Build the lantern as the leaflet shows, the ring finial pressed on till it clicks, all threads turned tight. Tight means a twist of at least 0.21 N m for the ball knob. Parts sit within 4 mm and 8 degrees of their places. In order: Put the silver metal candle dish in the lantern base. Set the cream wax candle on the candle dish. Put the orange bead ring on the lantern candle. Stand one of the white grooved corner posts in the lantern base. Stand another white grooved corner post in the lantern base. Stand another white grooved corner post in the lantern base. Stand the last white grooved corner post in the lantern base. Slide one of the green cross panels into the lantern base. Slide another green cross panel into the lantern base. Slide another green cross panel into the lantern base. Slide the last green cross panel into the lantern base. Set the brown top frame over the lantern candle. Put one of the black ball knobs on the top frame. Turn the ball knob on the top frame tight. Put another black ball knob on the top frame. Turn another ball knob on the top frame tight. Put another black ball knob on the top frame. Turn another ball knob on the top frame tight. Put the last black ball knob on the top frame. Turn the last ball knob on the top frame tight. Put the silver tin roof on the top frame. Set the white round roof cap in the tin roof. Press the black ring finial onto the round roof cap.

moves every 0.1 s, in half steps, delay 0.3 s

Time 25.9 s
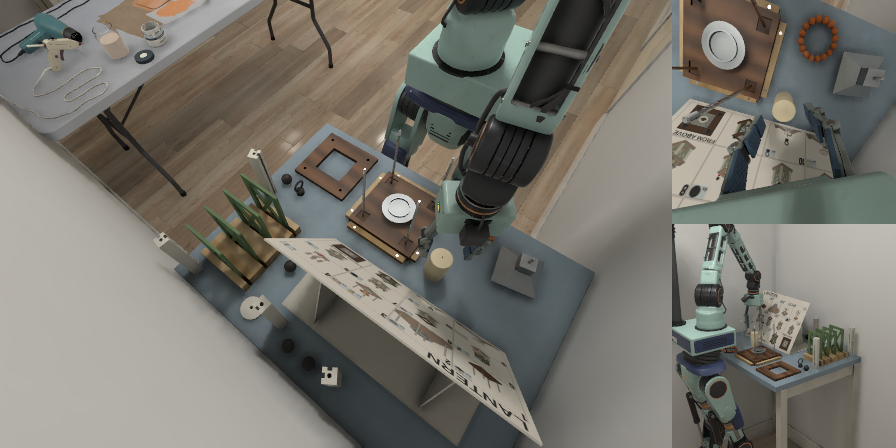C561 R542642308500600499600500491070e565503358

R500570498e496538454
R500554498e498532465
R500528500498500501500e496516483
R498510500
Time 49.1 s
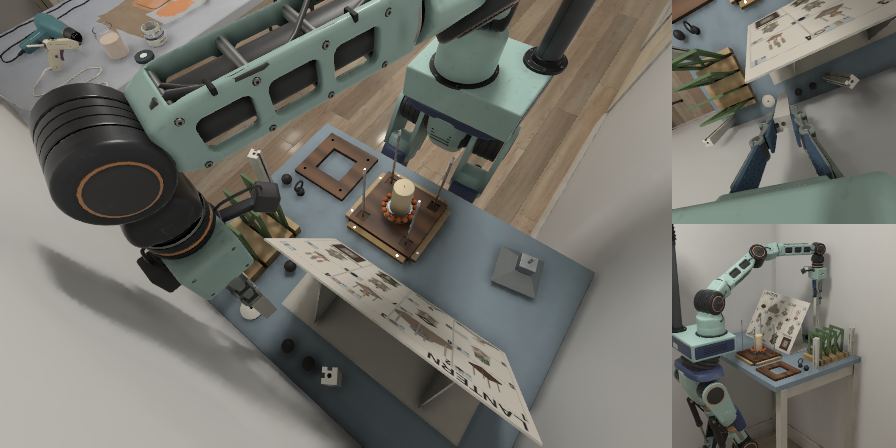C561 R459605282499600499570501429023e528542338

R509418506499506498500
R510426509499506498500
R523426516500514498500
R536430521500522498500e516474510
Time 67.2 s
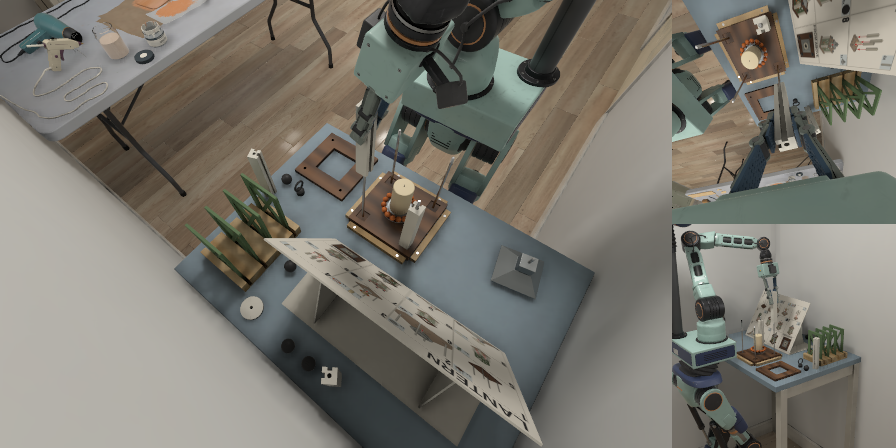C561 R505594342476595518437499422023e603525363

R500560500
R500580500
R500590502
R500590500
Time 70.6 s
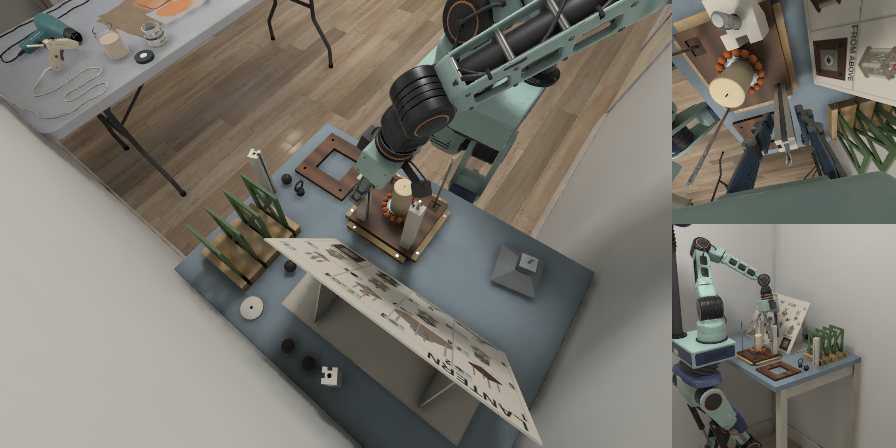C561 R505640342476595518437499422040e598534350

R496408489500498500500
R494406472500494498510e506486520
R489416448501490496500
R484432427499486496500
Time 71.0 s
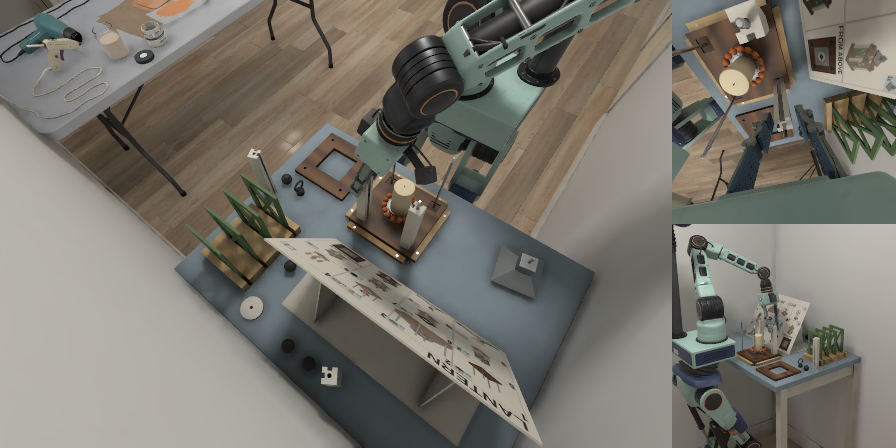C561 R505628342476595517437498422040e600530354

R480444409497482495500
R479452397497480495500
R478458390496478493500
R479460388496478493500
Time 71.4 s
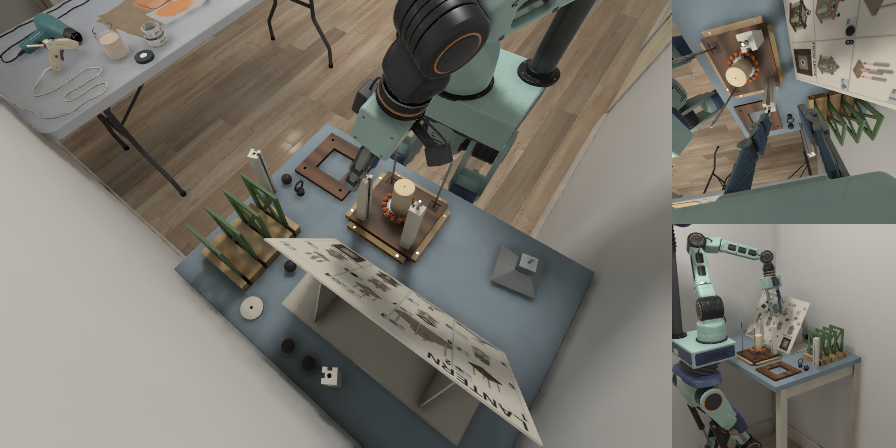C561 R502609329477596514444499417050e595527356

R478462392496478493500e441516462
R478468390495478495500e436524456
R477478386496478493500e428530455
R478488384494476492500e419538452
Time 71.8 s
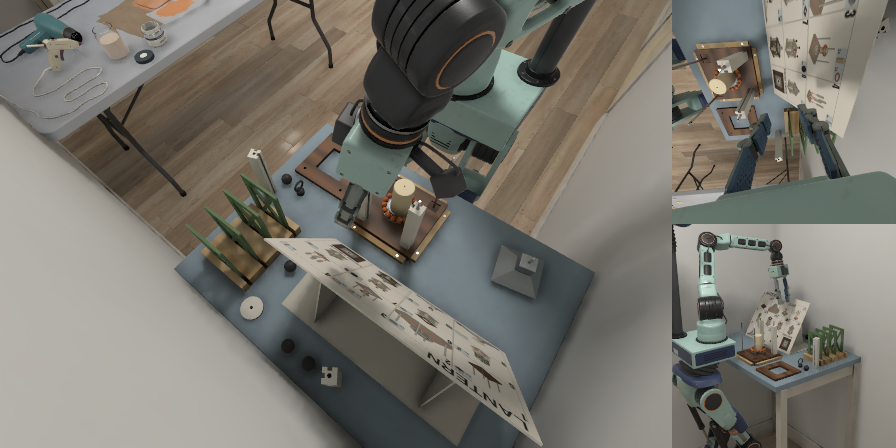C561 R498599306480597509458500409050e582529348

R476498383494476492500e410550452
R477506386496478493500
R479524397496480493500
R482546412495482495500
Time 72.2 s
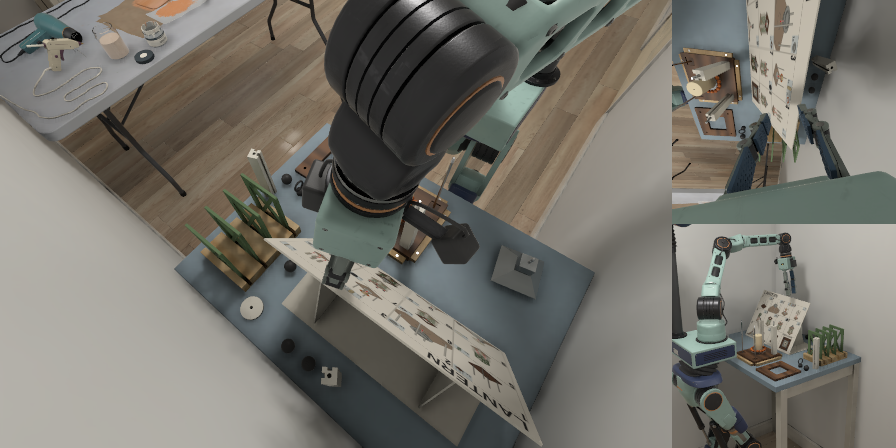C561 R493595281484599505475500403050e565538337

R487572433495486495500
R491594451497490497500
R493596468497494497500
R497584479
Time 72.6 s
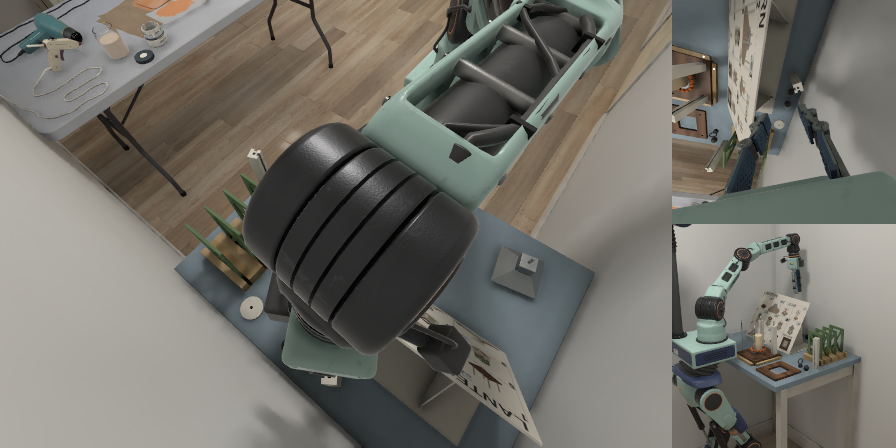C561 R489601261487599502489500401050e545553330

R498560489498498500500
R501536494
R500514498
hold
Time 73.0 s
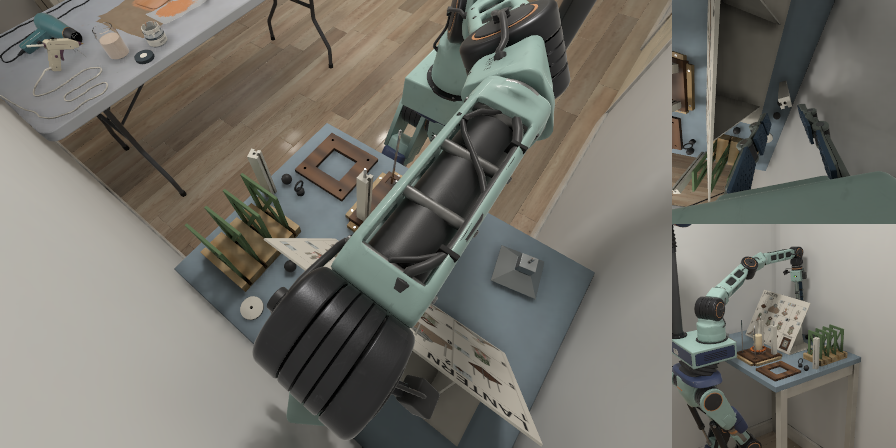C561 R488621254489599501492500400050e544561327

hold
hold
R500500500
hold
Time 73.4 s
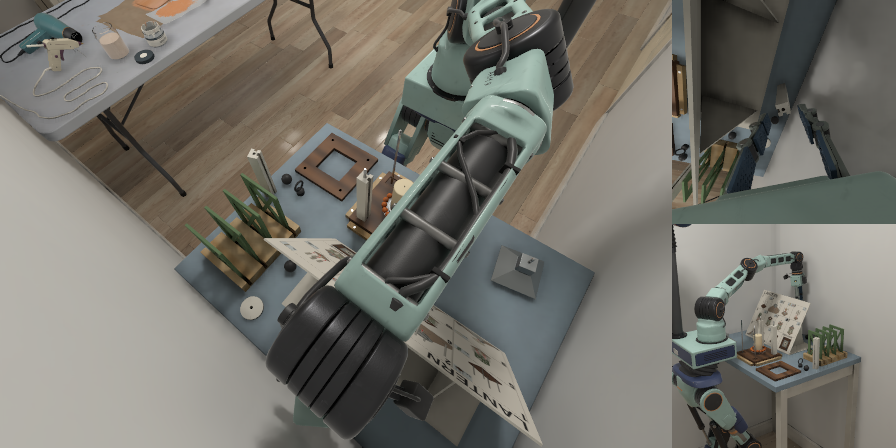C561 R488624254489599500493499400050e545561327

hold
R500514500
R500532500
R500554500e519518490
R500570500
R500574500
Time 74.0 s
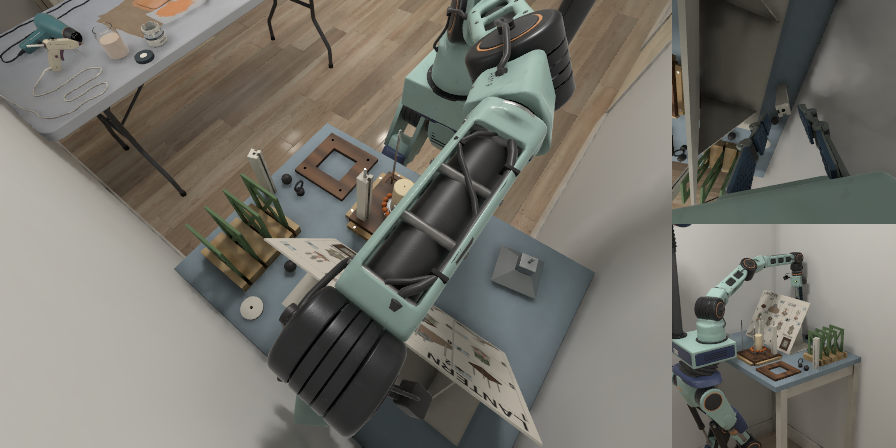C561 R488627254489599500493499400050e546562326

R500564500
R500540500
R500522500
hold
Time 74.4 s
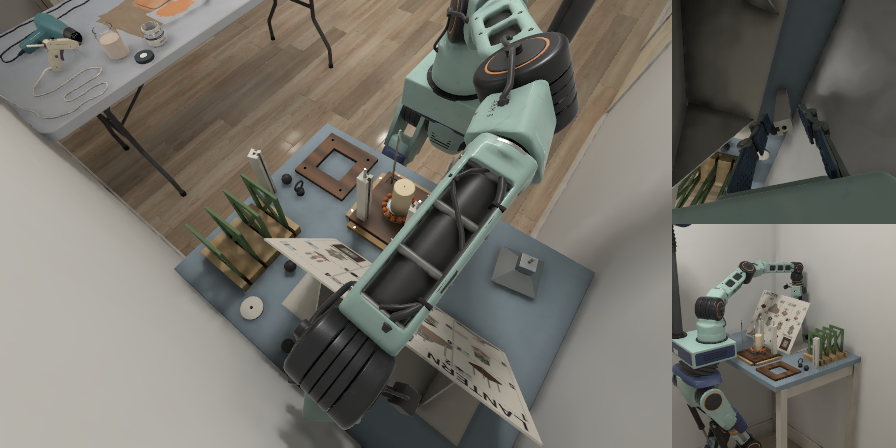C561 R488642254489599500493499400050e549567324

hold
hold
R500500500500500500462
hold
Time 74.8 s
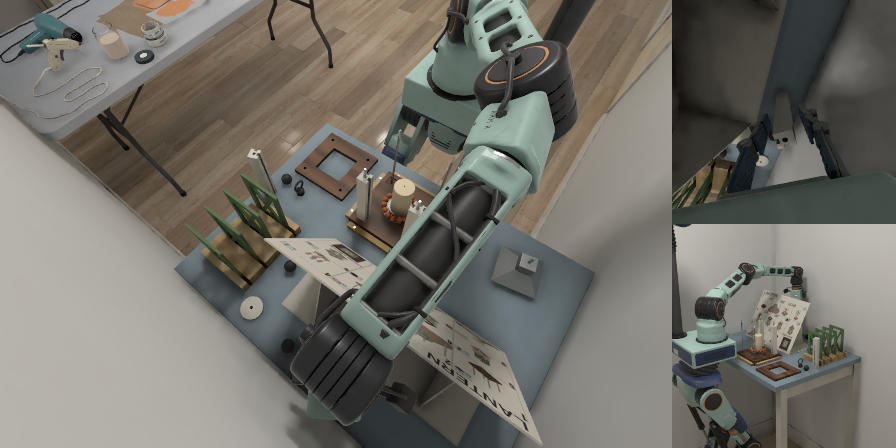C561 R488645254489599500493499400050e549568323

hold
hold
hold
hold
hold
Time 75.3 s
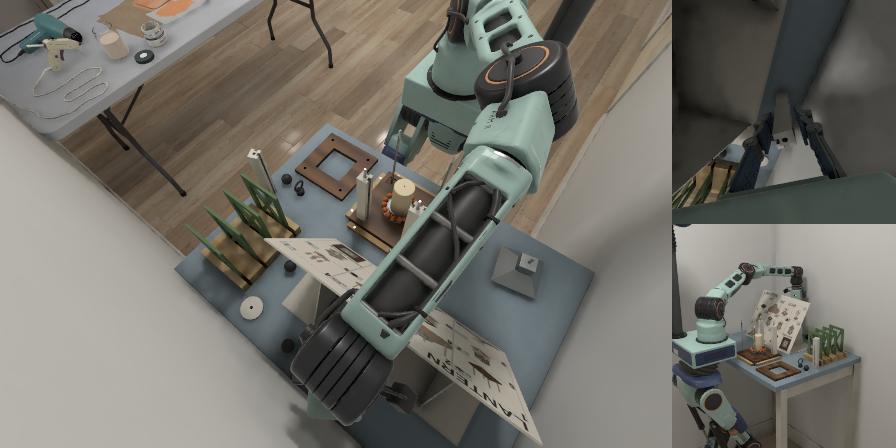C561 R488645254489599500493499400032e549568323

hold
hold
hold
R498486500
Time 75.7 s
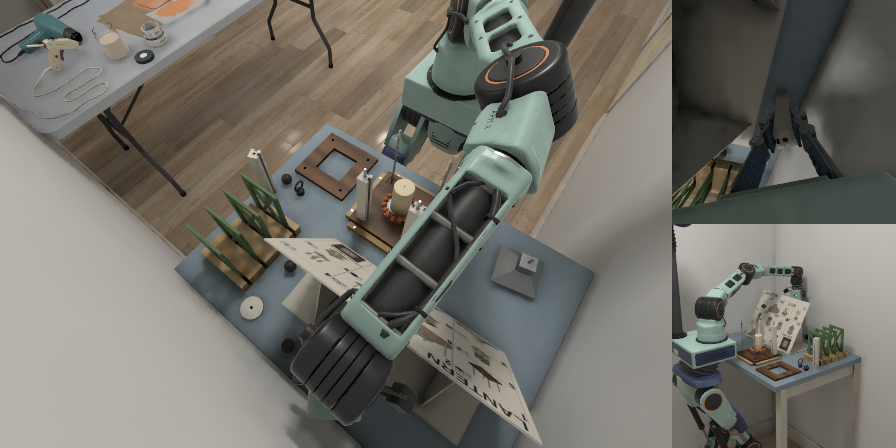C561 R488645254489599500493499400023e549568323

R498470501500498500500
R496442507500496500500
R495418513500494500500
R491396521500490500500e500452518
R489388528500486500500e497448520
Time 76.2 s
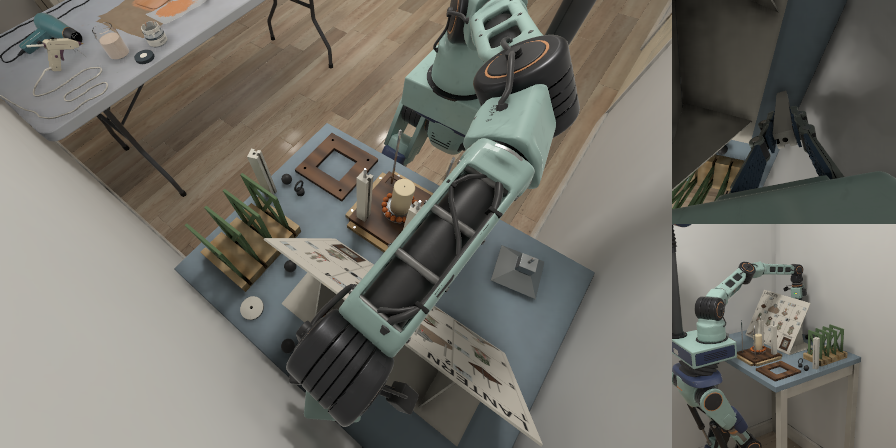C561 R488638255489599500494499400023e549564325

R489386530500484498500e490450526
R486382534500484500500
R486382534500482500500
R486382536502482500500
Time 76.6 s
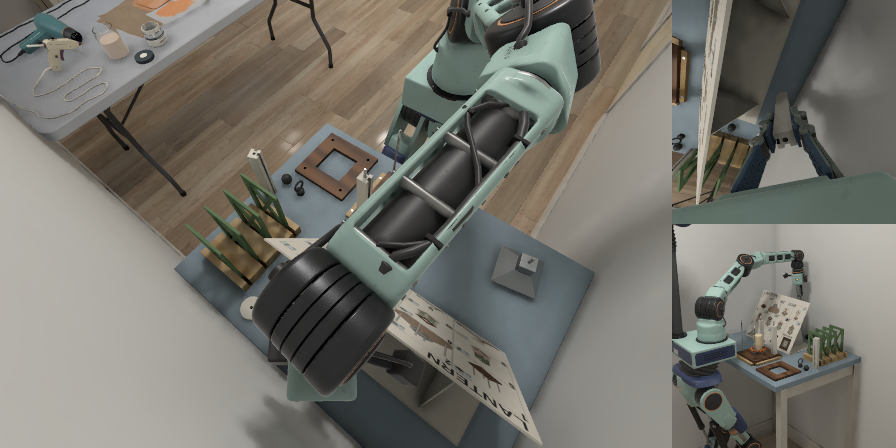C561 R485614260489599498504499400023e548553329

R485388540502480499500
R484394543500476498500
R484410558500470498500
R483426574500460500500e518444539
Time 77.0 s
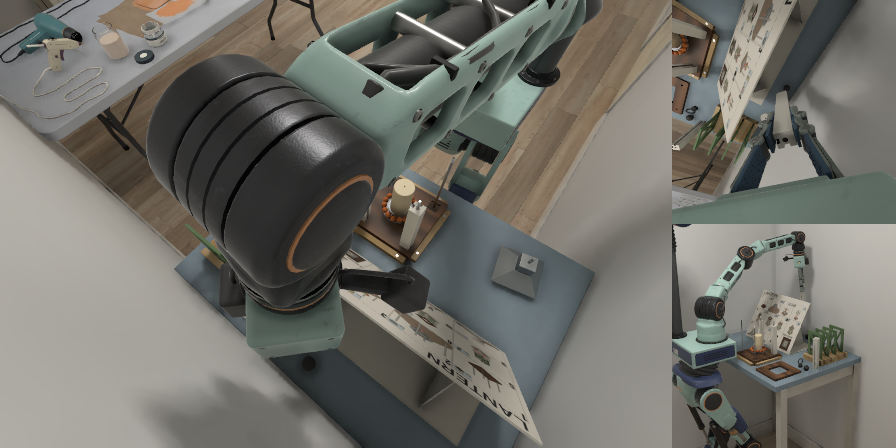C561 R483591267489599497516499401023e545545334

R483452592500448500500e546432548
R485472609502440500500
R493488618502434500500
R503494620502428500500
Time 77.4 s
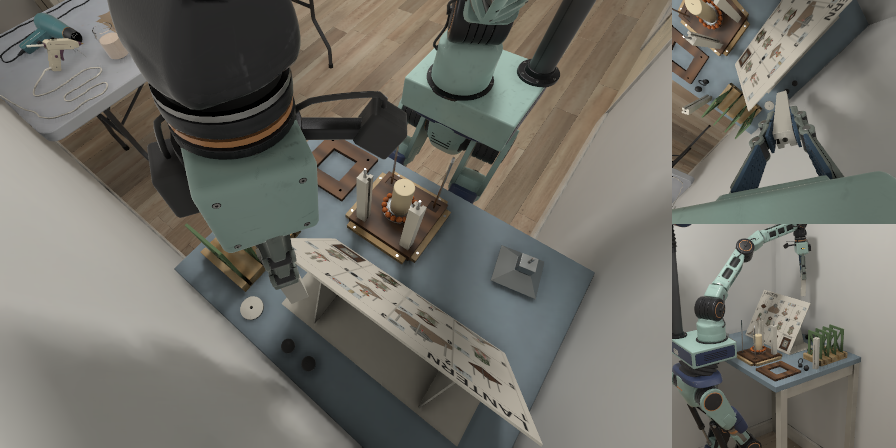C561 R478572284491599493547498412023e545531346

R516496619502426500500
R526496617502426500500
R537496615502424500500e525444621
R547494614502424500500e518452636
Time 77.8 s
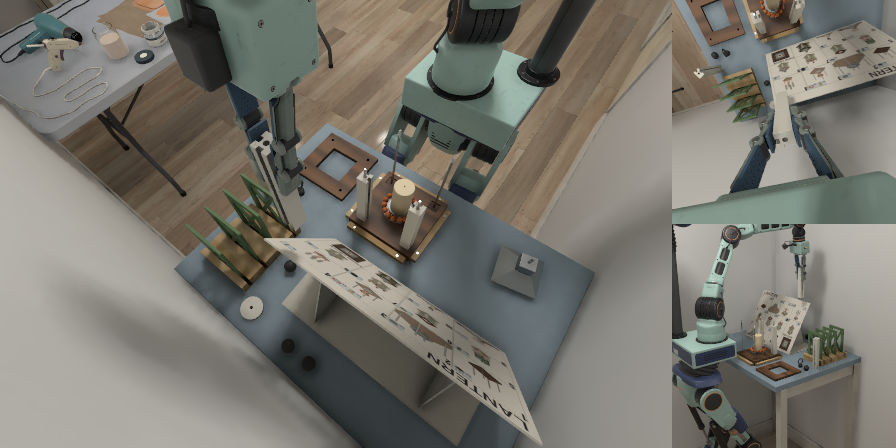C561 R478570310495599490585499448023e555514365

R558494604502428500500
R566494597502430500500
R573494591502432500500
R579494586500434498500
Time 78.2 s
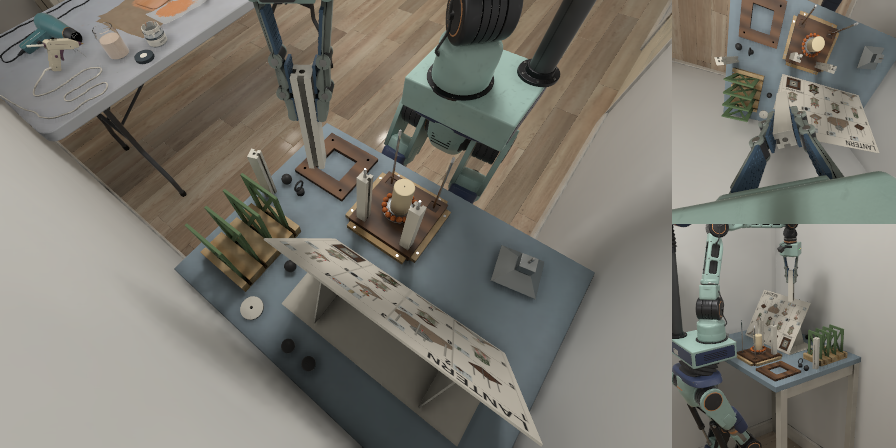C561 R488569334500599488600500501023e558503397

R586494582502436499500
R591494575502440499500
R588498564502446499500
R576500555502456499500e478538575
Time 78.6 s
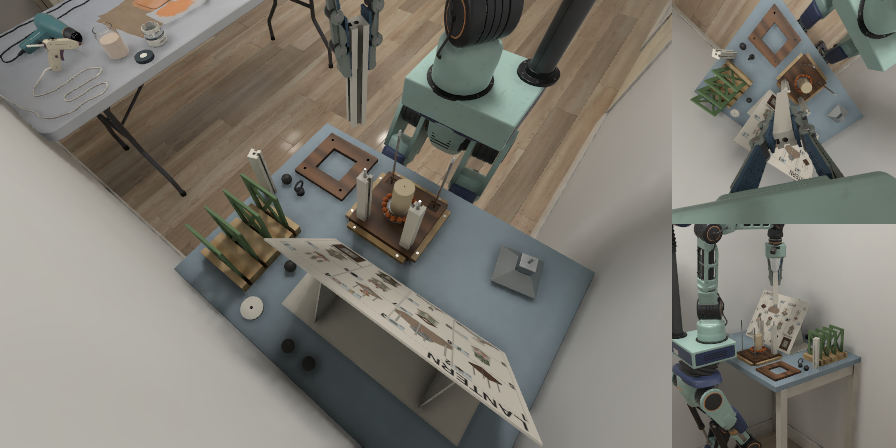C561 R506568353504599489587501549023e550506434

R553502535502468499500
R531502517500482498500
R515502508
R505500503500498498500
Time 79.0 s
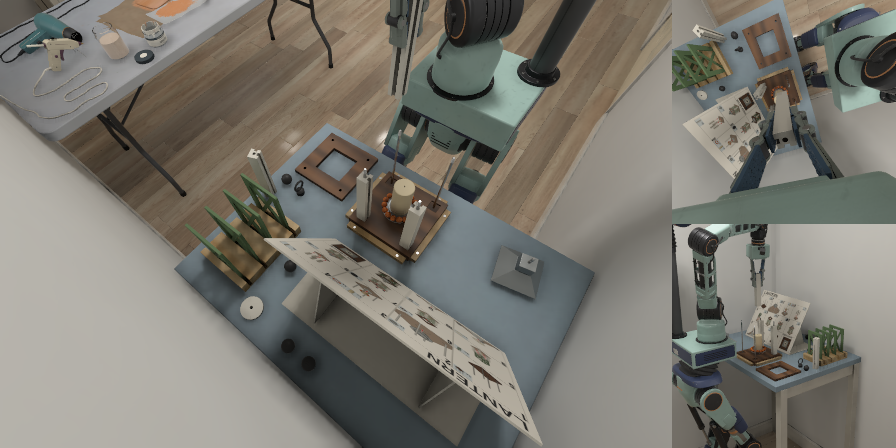C561 R522569365507599492565502576023e546514452

hold
R500500498
hold
hold
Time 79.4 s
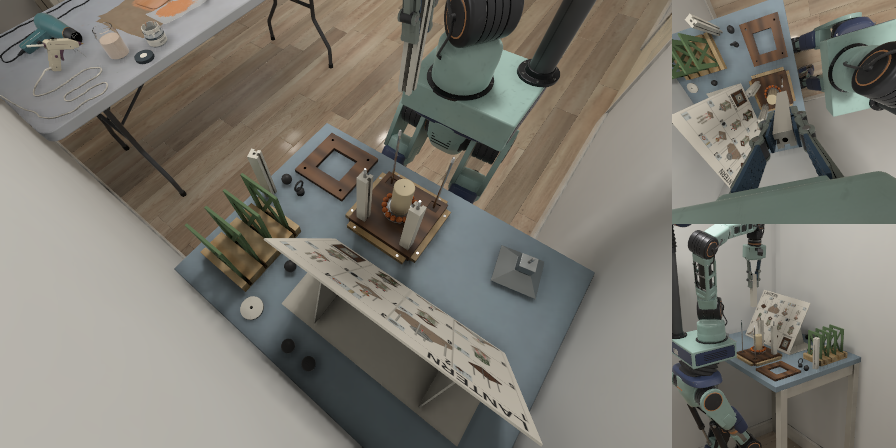C561 R524569366508599492563501578023e546515453

R500502500
R500512500e500512498
R500528500e500528498
R500542500e500538498
R500550500e500540500
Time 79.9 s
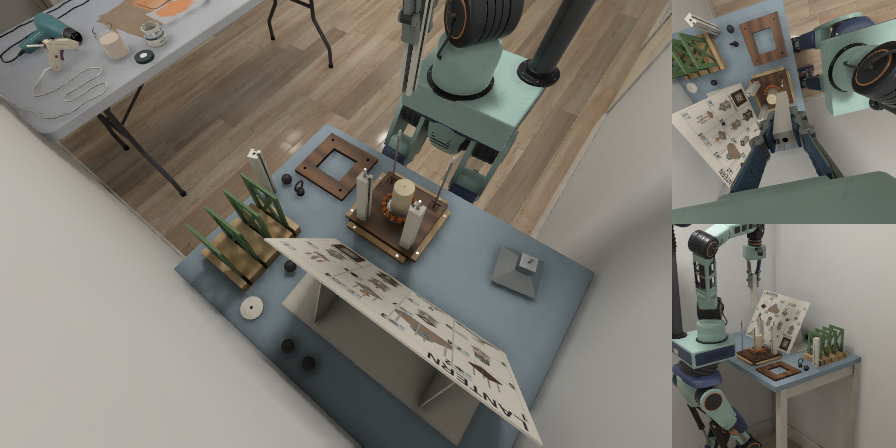C561 R524570366508599492563501578023e546516453

R500546500e500540500
R500540500e500540500
R500538500e500540500
R500540500e500540500
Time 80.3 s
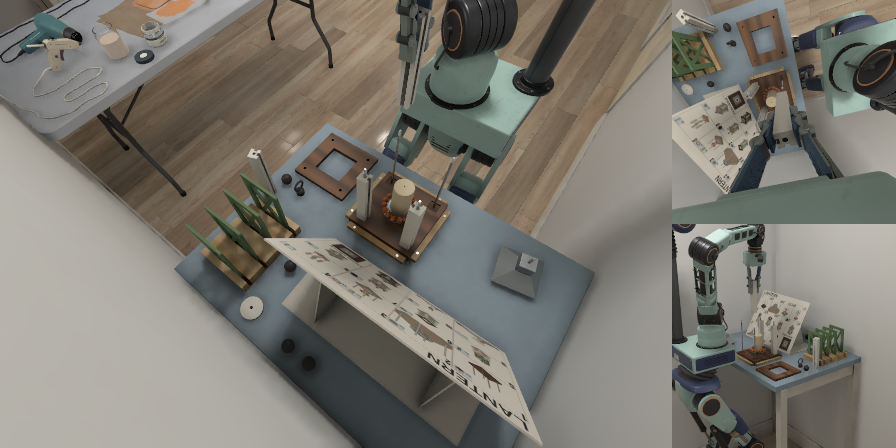C561 R524579366508599493563500578023e546525453

R500538500e500540498
R500532500e499540498
R500518500e499532498
hold
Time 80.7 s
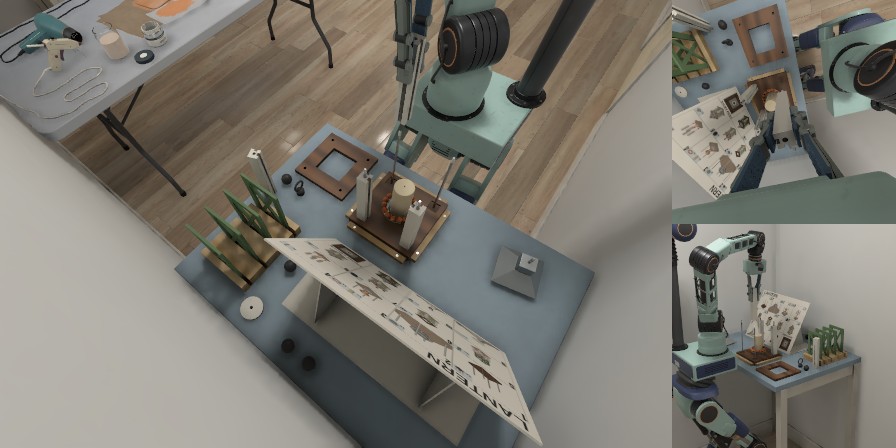C561 R524587366508599492563501578023e546531453

hold
hold
hold
hold
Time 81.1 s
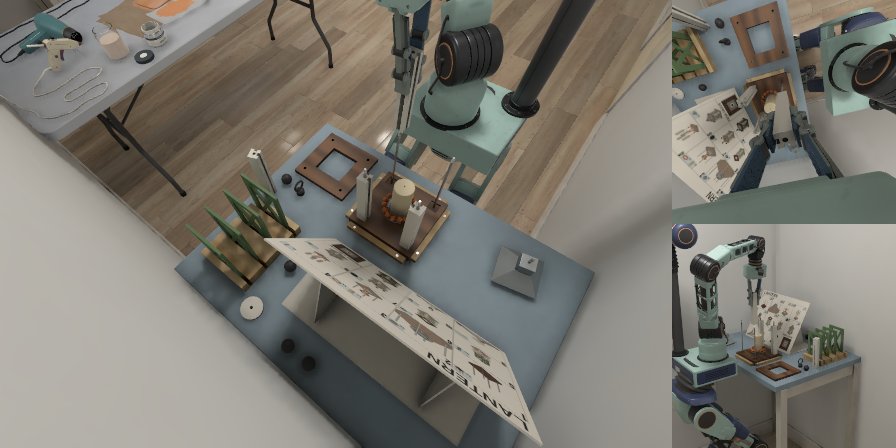C561 R524591366508599492563501578023e546538453

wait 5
R500504500
R500508502
R500510502
R500508500
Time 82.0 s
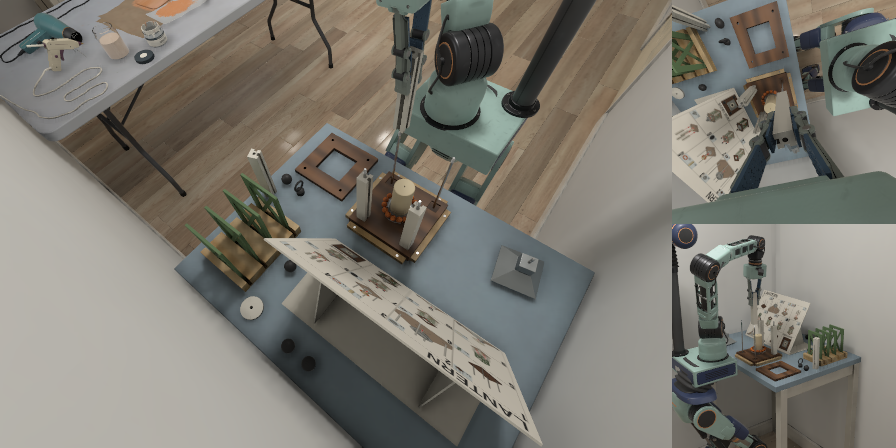C561 R524592366508599492563501578023e546537453

R500506500
R500506500
R500506500
R500506500
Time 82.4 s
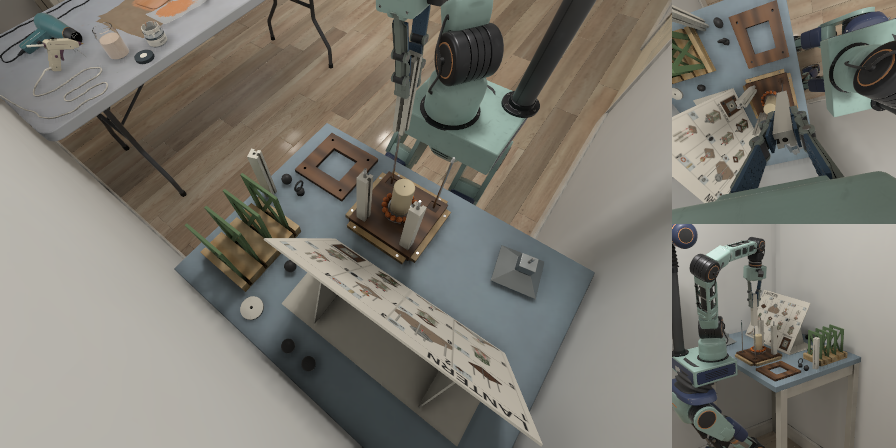C561 R524594366508599492563501578023e546538454

hold
hold
hold
R500516500
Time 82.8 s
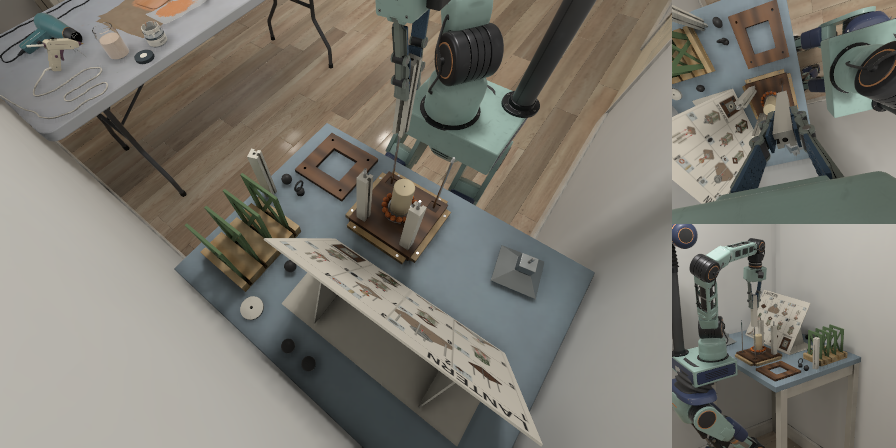C561 R524595366508599492563501578023e546538454

R500536500
R498560500
R498580500
R500588500
R500590500500500502500e494502501
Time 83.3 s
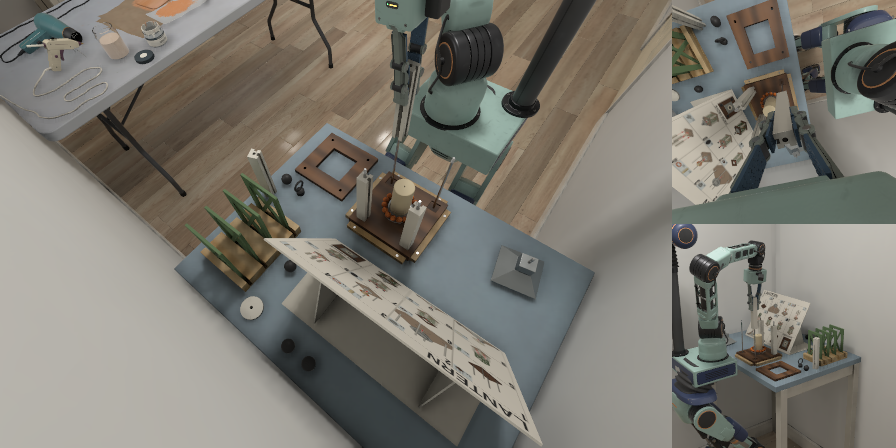C561 R524600366509599493563500578023e546538454

R500590502
R500588502
R500580502502500500500
R498566501504500499500
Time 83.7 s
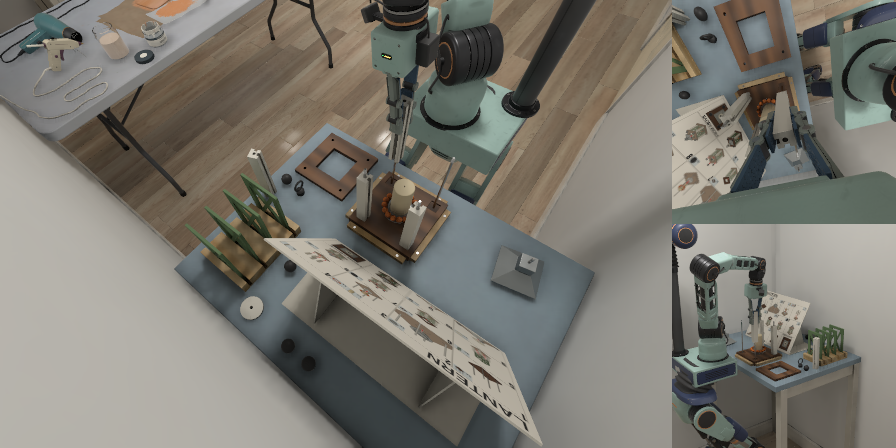C561 R524620366508599493563500578023e545538453

R498544501504500499500
R497524503504500499500
R497512503
R499508504
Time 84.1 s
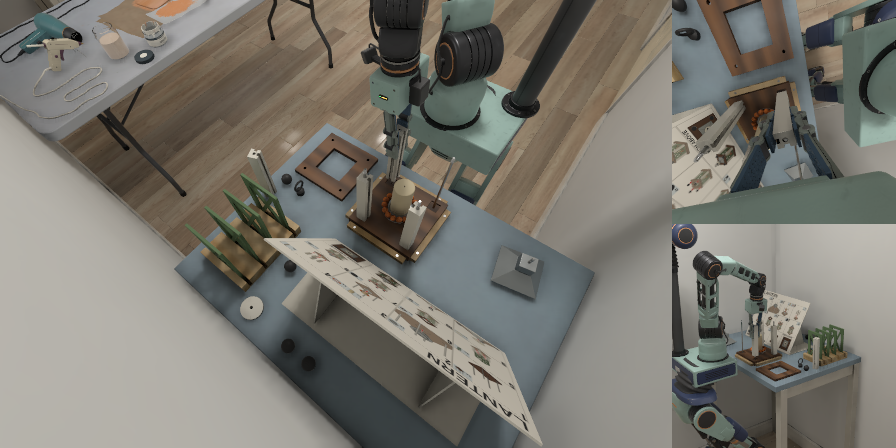C561 R524636366508599494563499578023e545535447

R500506500
R501504496502500500500
R499504494499500504500
R500504492495500505500
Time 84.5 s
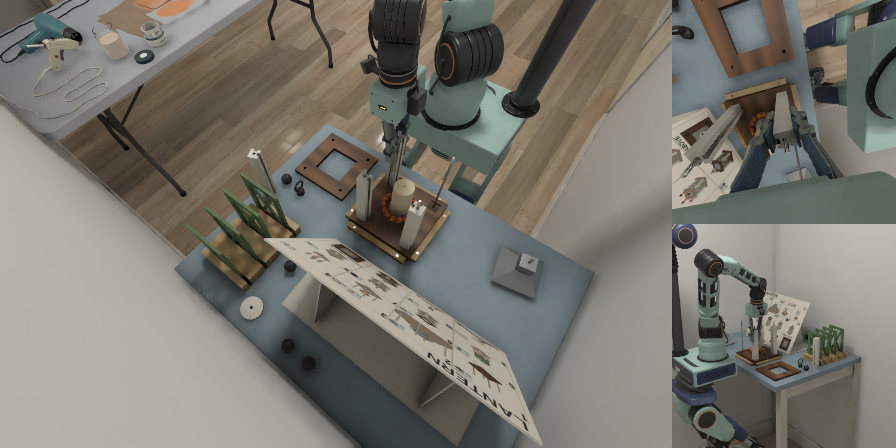C561 R523639366509599494563499578023e545534446

R502504492494500501500
R504504493495500497500
R500506498
R499506504499500498500
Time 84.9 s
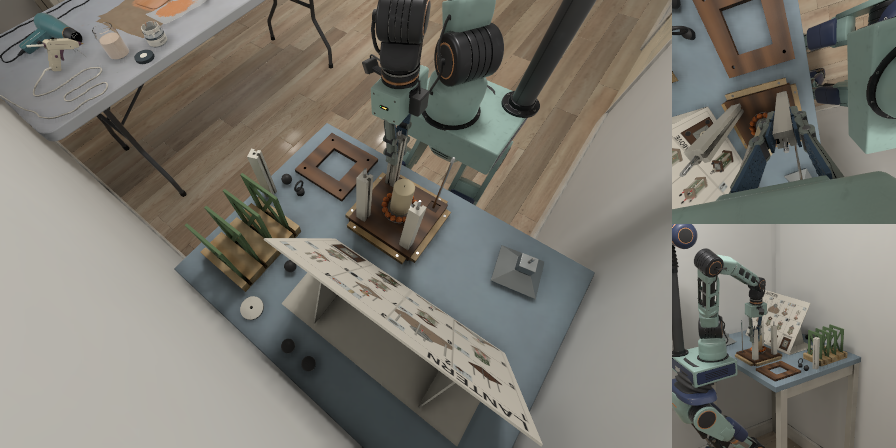C561 R524639366507600494563501578023e545534446

R497504503
hold
R500502502
hold
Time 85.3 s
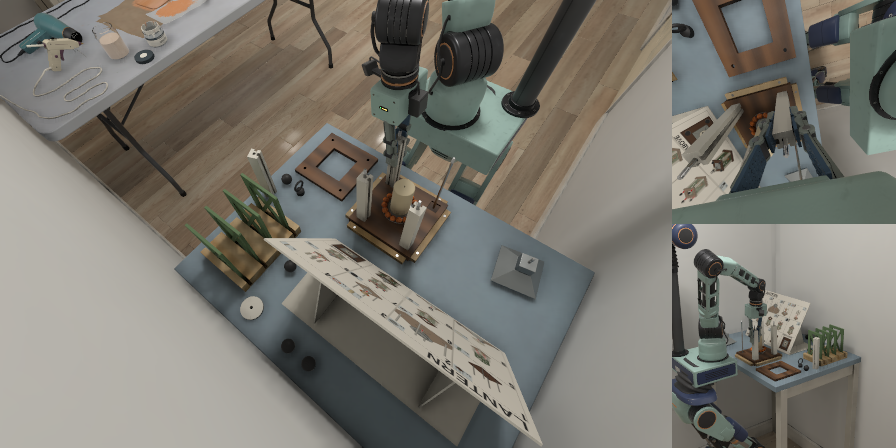C561 R524640366508599492563501578023e545535447

R500502502500500500517
hold
hold
hold
hold
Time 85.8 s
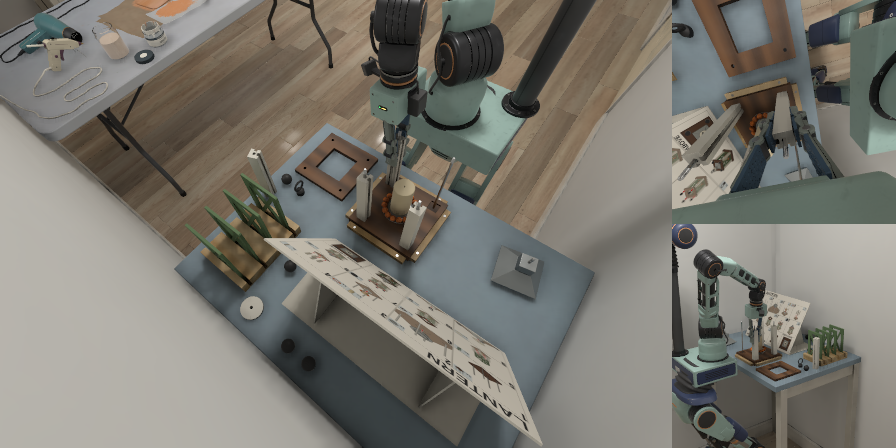C561 R524640366508599492563501578027e545535447

hold
R500486500e496504509
R500468500e496508518
R498440501e503512523
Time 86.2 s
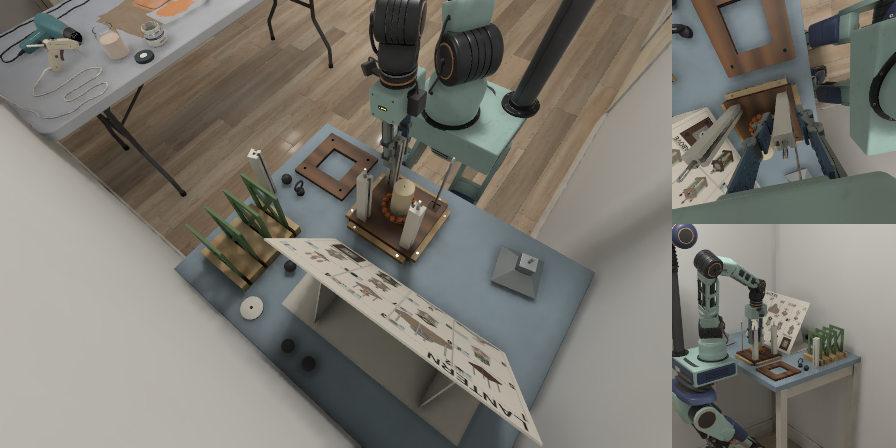C561 R524640366508599492563501578040e545535447

R494418501502502500500e507514524
R480406499502508500500e507508514
R464408498502516500510e509496498
R437430498502526500500e512484476
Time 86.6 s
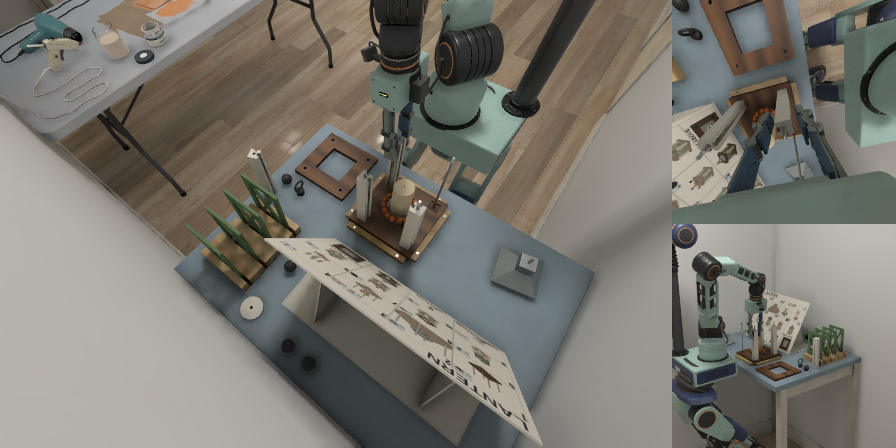C561 R523628366507599492563501577040e545537453

R412460498504536501500e511474453
R390486497506546501500e508466430
R384504496505548503500
R394512496503544503500
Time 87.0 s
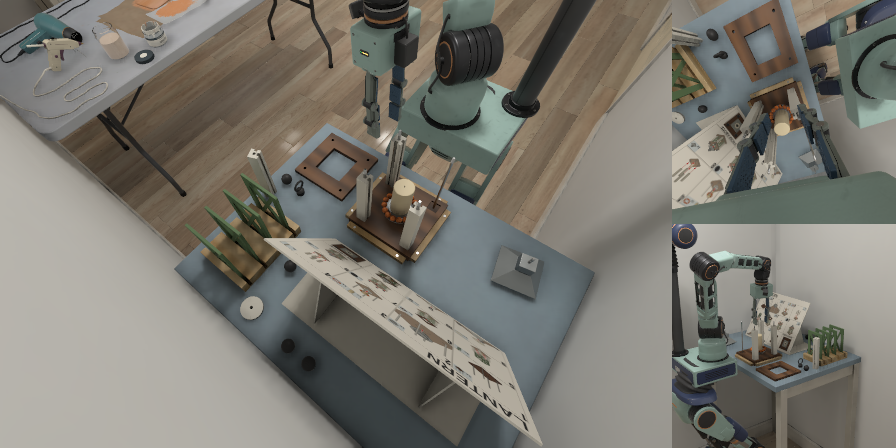C561 R510613366506600492577501564050e547535449

R408512497503538503500
R415512497503534505500e501478406
R427510495503530505500e483492439
R435506497501526504500e457508484
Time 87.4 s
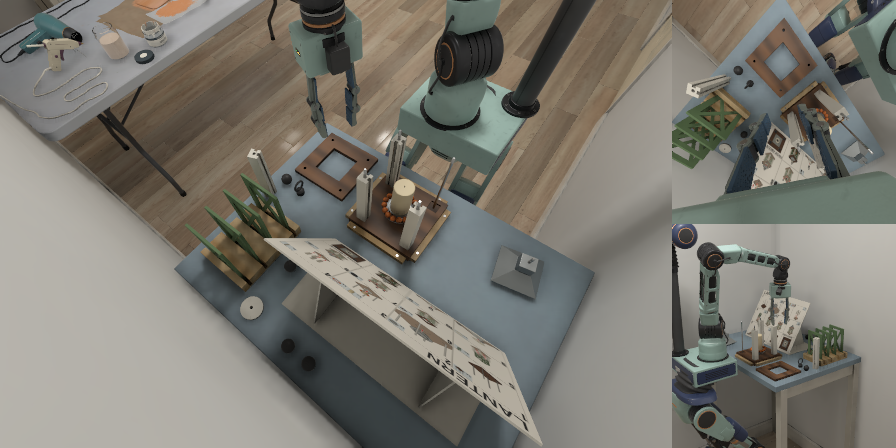C561 R487614366503600494593499536050e548528428

R439506498501524502500e434518518
R437508498501524502500e422526525
R417512497503532503500e407536519
R396516498505542503500e400544499
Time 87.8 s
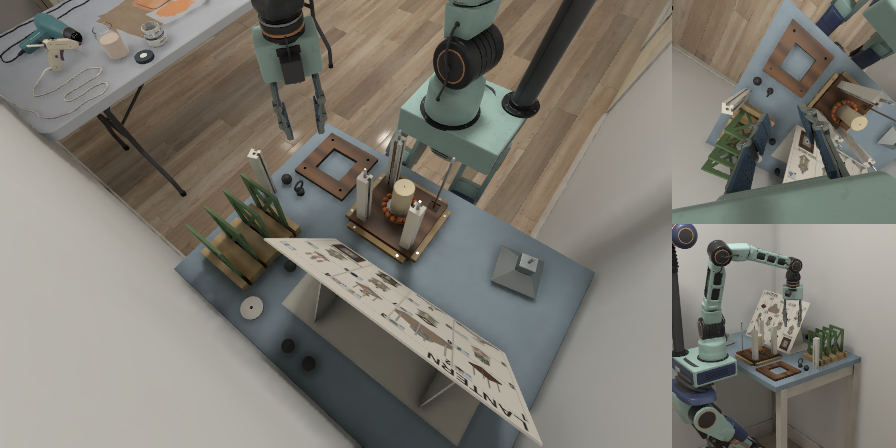C561 R472615365501600496599500516050e539529423

R400524495503540503500
R423528496503532503500
R453524499501520502500
R478518499500510502500
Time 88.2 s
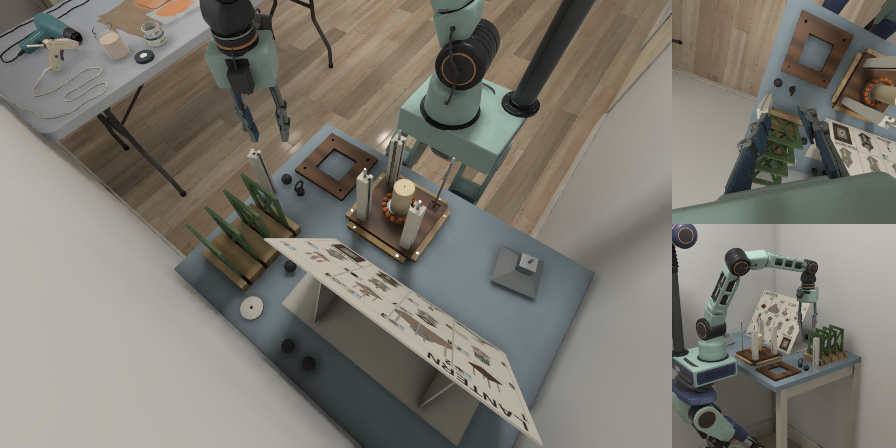C561 R452619365500600499599500488050e518538424

R492510500
hold
hold
hold
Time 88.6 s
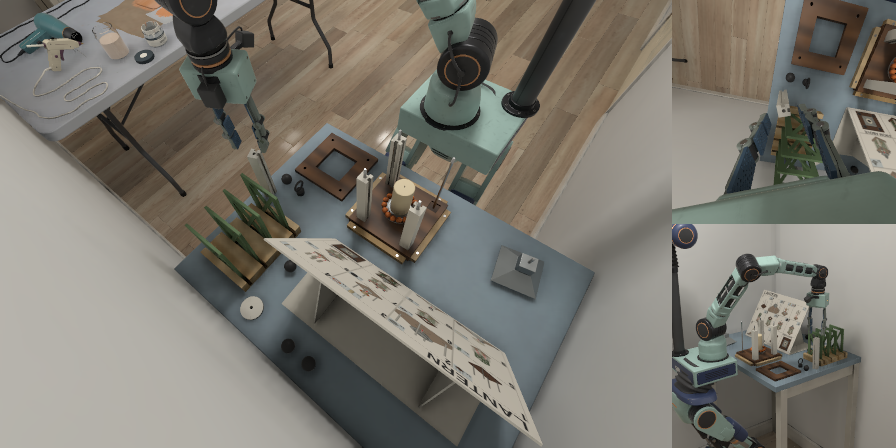C561 R446623365500600499598500478050e511542422

hold
R502514500500502500500
R502530500500504500500
R500554500
R500572500500502500500
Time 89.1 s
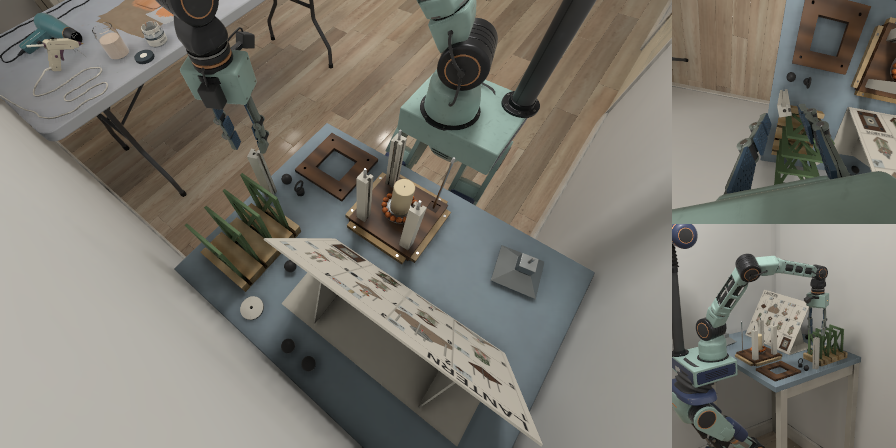C561 R446625365499600499598501478050e512542422

R500572500e482514498
R500560498
R500540498
R500522502
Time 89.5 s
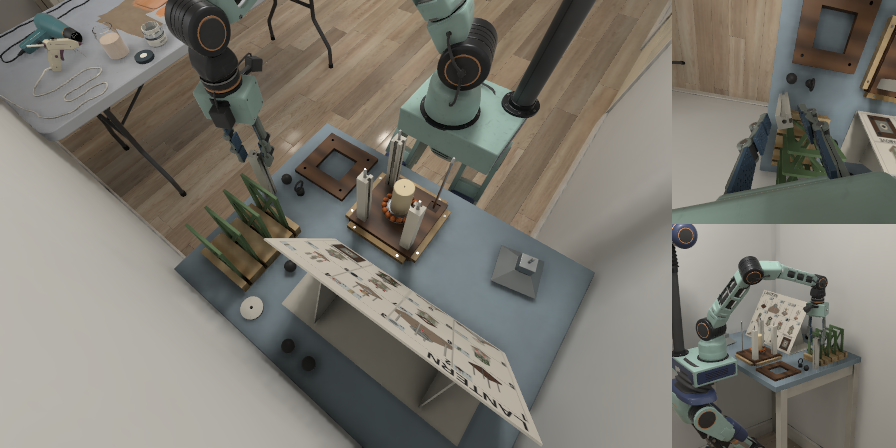C561 R446638365500600500597500476050e508545423

hold
R500502500
hold
R500500500500500500462
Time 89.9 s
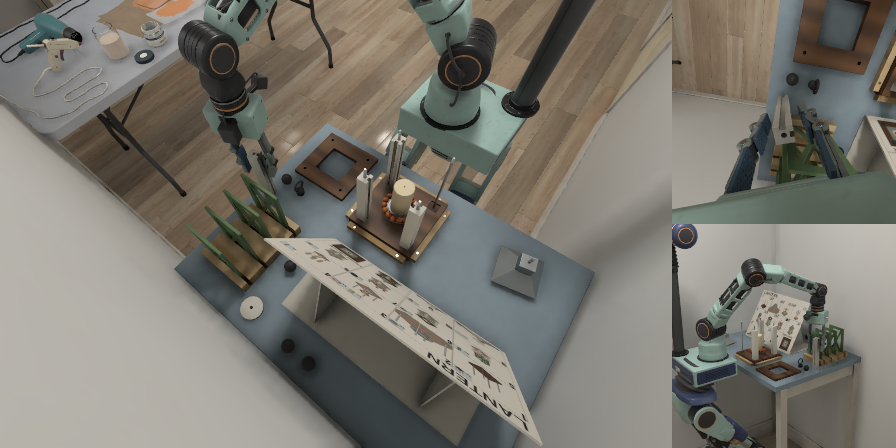C561 R446644365499600499597501476050e506546423

hold
hold
hold
hold
